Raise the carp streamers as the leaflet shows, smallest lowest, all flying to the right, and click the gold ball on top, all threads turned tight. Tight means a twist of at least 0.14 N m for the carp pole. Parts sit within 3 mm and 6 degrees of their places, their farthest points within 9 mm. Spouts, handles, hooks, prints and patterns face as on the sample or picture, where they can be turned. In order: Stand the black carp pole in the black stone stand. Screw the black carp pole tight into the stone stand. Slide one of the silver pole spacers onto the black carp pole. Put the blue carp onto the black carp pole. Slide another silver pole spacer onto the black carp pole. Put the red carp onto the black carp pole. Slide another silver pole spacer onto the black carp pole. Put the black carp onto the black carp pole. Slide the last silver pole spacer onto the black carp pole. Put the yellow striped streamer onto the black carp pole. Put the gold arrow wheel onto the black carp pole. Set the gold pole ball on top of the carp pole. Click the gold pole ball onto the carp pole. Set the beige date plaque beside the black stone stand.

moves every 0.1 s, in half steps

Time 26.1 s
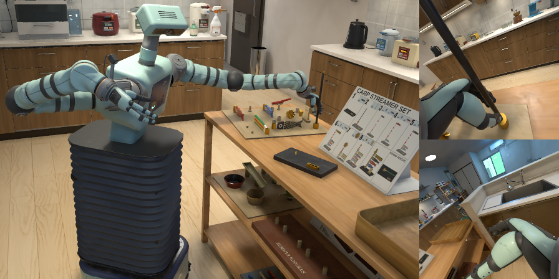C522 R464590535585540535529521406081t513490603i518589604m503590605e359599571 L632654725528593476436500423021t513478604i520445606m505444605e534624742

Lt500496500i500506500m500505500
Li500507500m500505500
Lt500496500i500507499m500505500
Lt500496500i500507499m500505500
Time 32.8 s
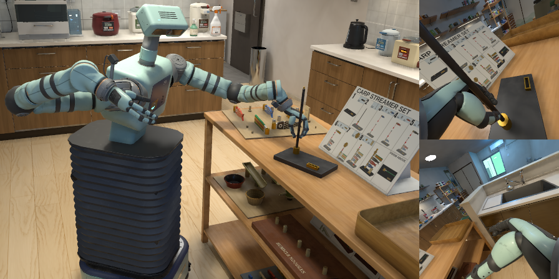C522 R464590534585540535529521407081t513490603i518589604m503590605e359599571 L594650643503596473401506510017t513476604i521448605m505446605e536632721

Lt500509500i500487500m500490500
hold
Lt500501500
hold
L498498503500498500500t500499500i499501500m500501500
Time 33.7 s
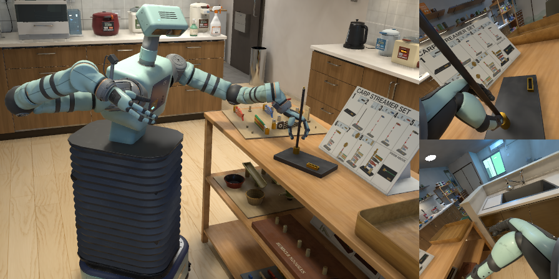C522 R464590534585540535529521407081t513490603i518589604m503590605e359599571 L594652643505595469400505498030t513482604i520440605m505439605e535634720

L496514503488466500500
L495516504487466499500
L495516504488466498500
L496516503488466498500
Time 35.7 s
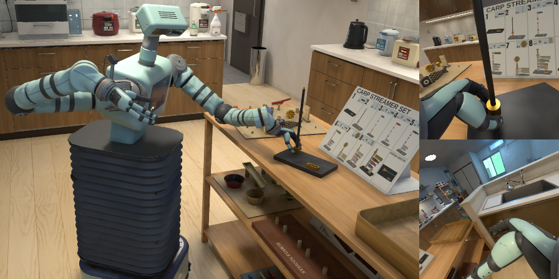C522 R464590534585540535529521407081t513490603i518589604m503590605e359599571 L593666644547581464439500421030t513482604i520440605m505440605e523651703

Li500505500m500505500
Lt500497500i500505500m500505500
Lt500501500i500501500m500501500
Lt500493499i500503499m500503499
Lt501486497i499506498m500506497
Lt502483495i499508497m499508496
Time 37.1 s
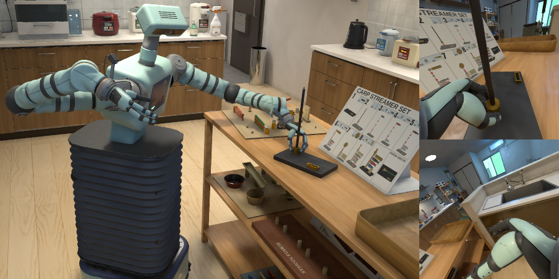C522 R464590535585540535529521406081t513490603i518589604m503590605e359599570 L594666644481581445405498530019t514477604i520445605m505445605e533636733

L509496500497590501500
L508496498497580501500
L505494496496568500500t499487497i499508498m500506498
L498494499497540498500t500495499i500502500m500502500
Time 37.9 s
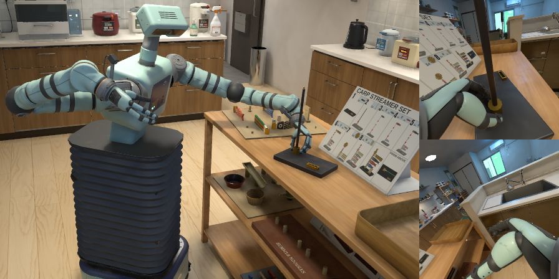C522 R464590534585539535529521407081t513490603i518589604m503590605e359599571 L595666644464581454420499560024t514480605i521443606m505444605e535632725

L486500504498418499500t500503499i500496500m500496500
L483500497497412501500t500502500e477542524
L486498497497400501500t499501500m500497500e470574476
L494494499498390499500e473570437
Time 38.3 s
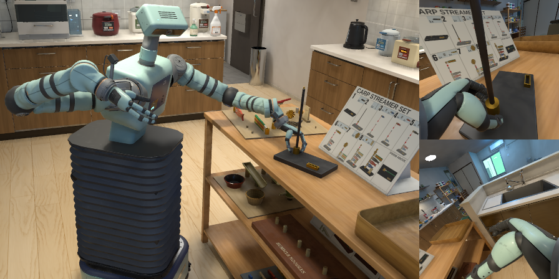C522 R464590534585540535529521406081t513490603i518589604m503590605e359599571 L593666644501581441400499497030t514482604i521440606m505440605e531640732

L494494499499388497500
L494494499501396498500t499495500i499507500m501505500
L495494497501412498500m501505500
L494498499503440499500t500495500i500507499m501505500e467520399
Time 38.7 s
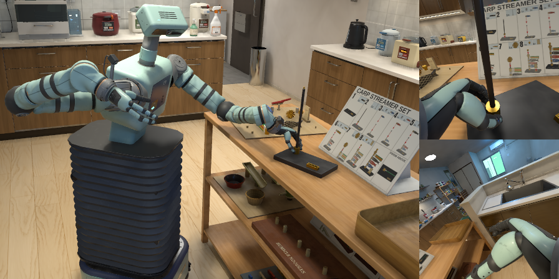C522 R464590534585540535529521407081t513490603i518589604m503590605e359599571 L594665644544580459433499426023t512479605i520445606m506443605e525650710

L495500502503472499500t501500500i500507500m500505500
L498500503502508501500t501496499i500503499m500502499
L501500507502542501500t501489497i499506498m499504498
L503500506502572501500t501482495i498508497m499507497
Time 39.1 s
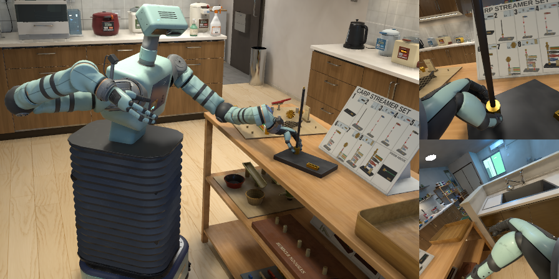C522 R464590534585540535529521407081t513490603i518589604m503590605e359599571 L594665644538580454422500437020t514478604i521446606m505445605e524652710

L506500506501596503500t500482495i498509497e532464619
L505500507501608503500i498510497m500507498e532446612
L506500506499608502500
L507500504499604502500t499484495m500508497
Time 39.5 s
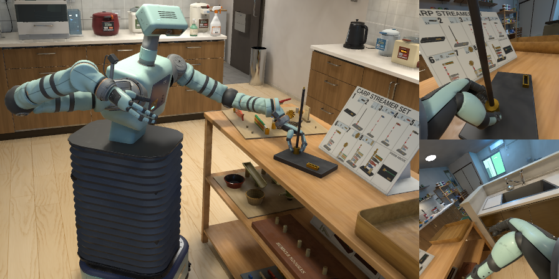C522 R464590535585539535529521407081t513490603i518589604m503590605e359599571 L594666644493581442401499511018t515476604i520446606m505444605e530641731

L509498505499598502500m500509497
L511496504497592501500
L511496501497582501500
L506496501497570501500t498488497i499508498m500506498
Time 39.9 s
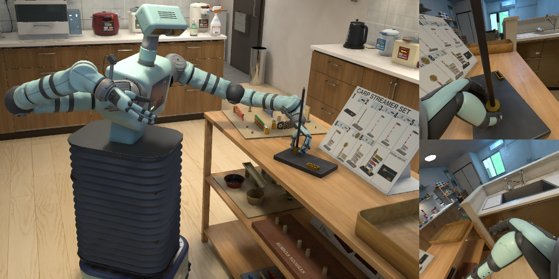C522 R464590534585539535529521406081t513490603i518589604m503590605e359599571 L595666644458581458428499569019t515478604i520447606m506446604e535633722

L502496501496542500500t499495499i500502500m500501500
L500496504498508499500t500499500i500499500m500499500
L498494508501472498500t500500499i500498500m500498500
L495496509502442501500t499501500i499498500m500497500
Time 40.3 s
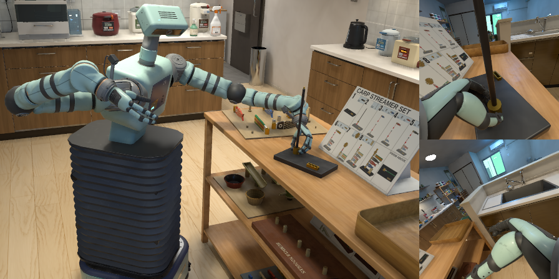C522 R464590534585540535529521407081t513490603i518589604m503590605e359599571 L595666644458581459429499570023t516480605i521444606m506445605e536631719

L492498507500424500500t499501499i499498499m500496500
L486498504498416499500t499503500i500496499m500496500e480526569
L482498499498408499500m500498500e469560519
L488496498498398499500t500501500i500498500e466576470
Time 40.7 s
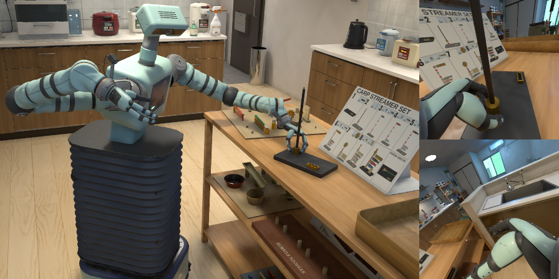C522 R464590535585540535529521406081t513490603i518589604m503590605e359599571 L594666644496581442400499506029t515482604i520440605m506440605e531640733

L494494499498390499500
L494494499499388497500i500499500
L492494498501396498500t499500500i500498500m500499500
L493496496501412498500t498500500
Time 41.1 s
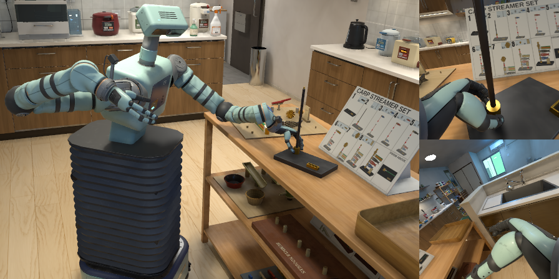C522 R464590534585540535529521407081t513490603i518589604m503590605e359599571 L594665644539580455425499433030t515482604i520439605m506440605e524652713

L492498498503442499500i500499500
hold
L498498503502494501500
hold
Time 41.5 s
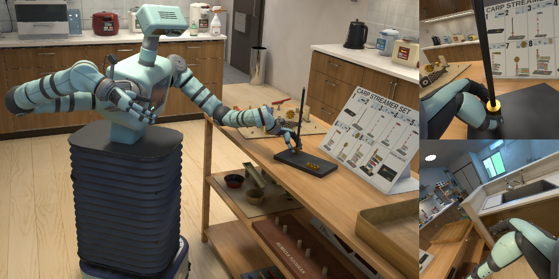C522 R464590534585540535529521406081t513490603i518589604m503590605e359599571 L594665644547580463439500421031t513482604i520438605m506439605e521653702

Li500501500
L498498499t500496500i500505500m500504500
hold
Lt499496500i500505500m500504500
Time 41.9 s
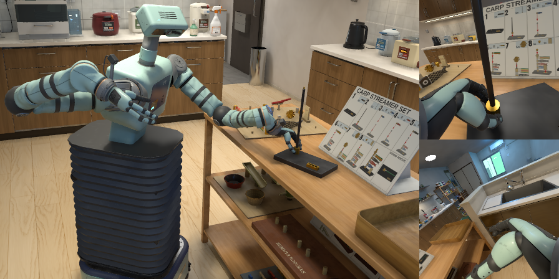C522 R464590534585539535529521407081t513490603i518589604m503590605e359599571 L594665644547581464439500421024t513479604i520443605m506443605e521653702

L498498503t499496500i500505500m500504500
Lt500501500i500505500m500504500
Lt500497500i499502500m500501500
Lt501490498i499504499m499503499
Lt501483495i499506497m499505497
L500498504500518500500t501482494i499508497m499507497e512496532
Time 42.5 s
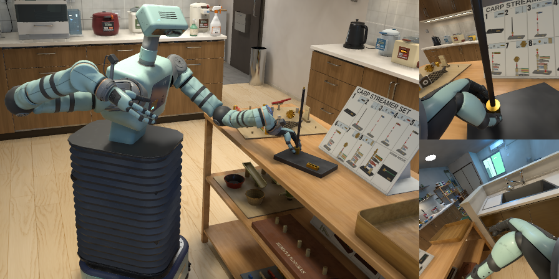C522 R464590534585540535529521407081t513490603i518589604m503590605e359599571 L594666644547581464439500421020t513477604i520445605m505444605e521653702

L502498505500548500500t501482494i498510497m500508497
L504496509500576500500
L507498508499598502500
L508500507499608502500t500483495e532446612
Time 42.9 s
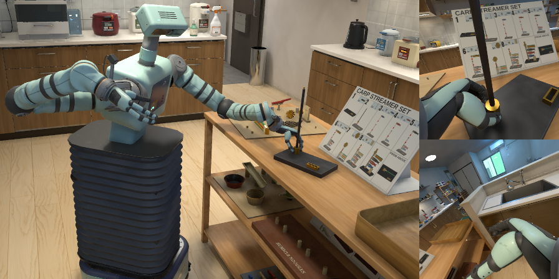C522 R464590535585539535529521407081t513490603i518589604m503590605e359599571 L594666644522581446407500462019t514477604i520446605m506445604e527649722

L506498506499608502500
L507498504499604502500
L510498503497600501500
L511496501497592501500
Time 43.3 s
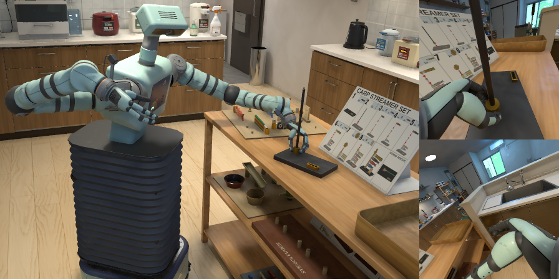C522 R464590534585539535529521406081t513490603i518589604m503590605e359599570 L594666644476581447408498539019t514476604i520445605m506444605e533637730

L509496500497582498500
L504496500497566498500t499488496i499506498m499506498
L502494501498536499500t499496499i500502500m500501500
L500494504500504500500t499500500i500499500m500499500
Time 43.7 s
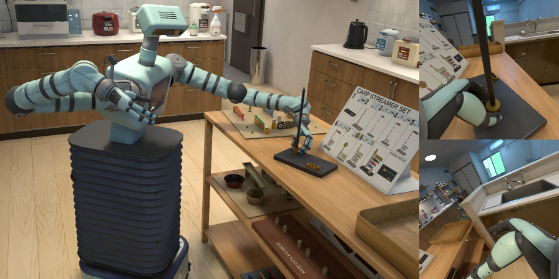C522 R464590534585540535529521407081t513490603i518589604m503590605e359599571 L595666644455580461435500576019t515478604i520446605m505445604e536629713

L498496508500468500500t500501500i500498500m501498500
L497496510501440498500i500498500m500497500
L491498509501422498500t500501500i500497500m500497500
L485500503500414500500t500502500i500497500m500497500e483520568
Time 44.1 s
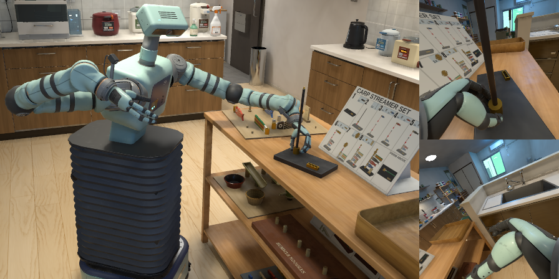C522 R464590535585540535529521407081t513490603i518589604m503590605e359599571 L595666645473582449411499545025t515480605i520443606m506442605e534635730

L483500497497408501500m500499500e471554516
L489496499498398499500i500498500e466572467
L493494501498390499500e469564428
L494494499499388497500t498498500i500502500m500500501
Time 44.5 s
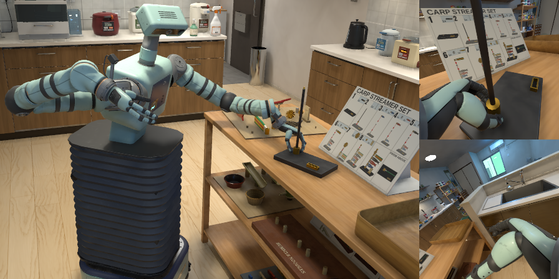C522 R464590534585540535529521407081t513490603i518589604m503590605e359599571 L594666644509581442401499483028t515481605i520440606m506441605e528647726

L492494498499398497500t498494500i500506500m500504501
L492496498501414498500
L494500499503446499500t500494500i500506500m500506500
Lt500499500i500501500
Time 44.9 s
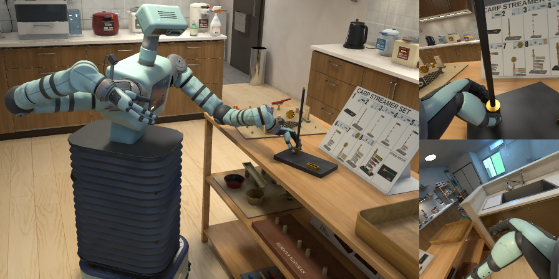C522 R464590534585540535529521407081t513490603i518589604m503590605e359599571 L594665644546580462437500423022t512478605i520445606m506444606e522653704

L500500504502518501500t501494498i499504498m499504498e513494526
L503500506502550501500t501487496i499507498m499507497
L505500507502576501500t502480494i499510497m499509496
L506500506501598503500t501481494
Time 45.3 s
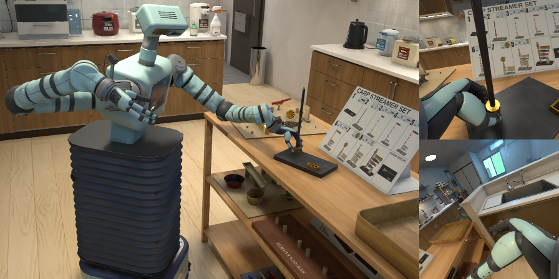C522 R464590534585540535529521407081t513490603i518589604m503590605e359599571 L594666644532581450415500447019t514478605i520446605m505445605e525651717

L506500506501608503500e532444607
L506500506499608502500t500482494
L507498504499604502500t499483495i498509497
L510498503499598502500
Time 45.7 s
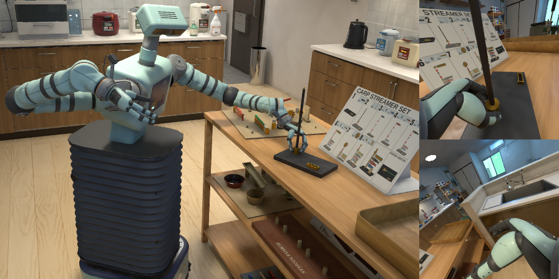C522 R464590535585540535529521406081t513490603i518589604m503590605e359599571 L594666644485581444403499524018t514476604i521445606m505444605e532638732

L511496501497590501500
L509494500497582501500
L504494500496564500500t499489497i499506498m500505498
L502494501497534498500t499497499i500501500m500501500
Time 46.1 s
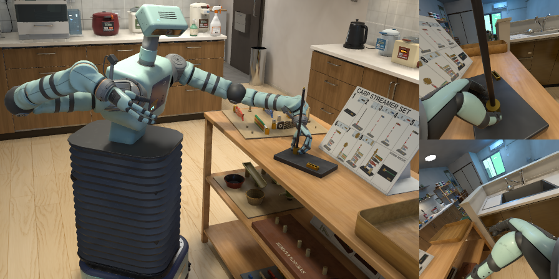C522 R464590534585539535529521406081t513490603i518589604m503590605e359599571 L595666644456580461433499574019t515477605i520446605m505445605e536630716

L500494504498502499500t499500500i500499500m500499500
L498496508500466500500t499500500i500498500m500498500
L495496509502438501500t499501500i500498500m500497500
L491496509500420500500t500501499i500497500m500496500
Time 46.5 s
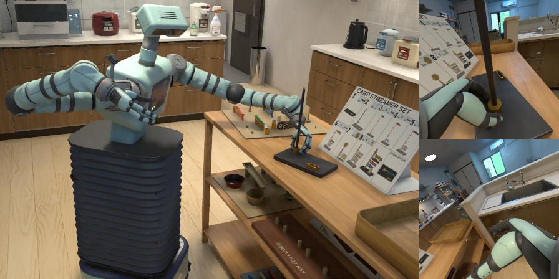C522 R464590535585540535529521407081t513490603i518589604m503590605e359599571 L595666644465581453419499558024t515479605i521443606m505443605e535634726

L485500503498414499500t500503499i500496500e481522563
L483500497498408499500i500497500e471558511
L488496498498396499500t500502500i500498500e468572464
L494494499498388499500t499501500e471564424
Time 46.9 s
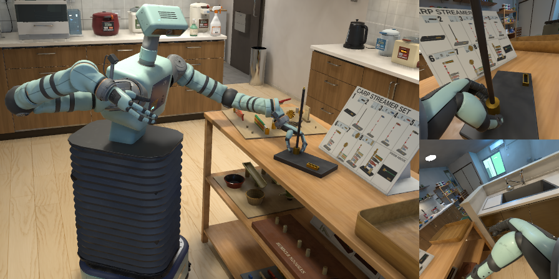C522 R464590534585540535529521406081t513490603i518589604m503590605e359599571 L593666644504581442400499491030t514482604i521440606m505440605e529644731

L494494499499388497500m500499500
L492496498501400498500
L493496496501418498500t499500500
L494498499503448499500
